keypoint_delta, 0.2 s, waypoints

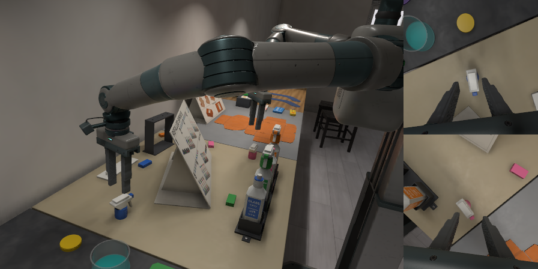R 286 398 1220, 0 100 0, -33 0 94, 51. L -205 445 695, 1 100 0, -81 1 58, 51. Base. Camera 563, 3 36 93, 100 -9 0

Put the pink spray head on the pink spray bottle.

R506528488531499522468499479 L500500500 B500500500
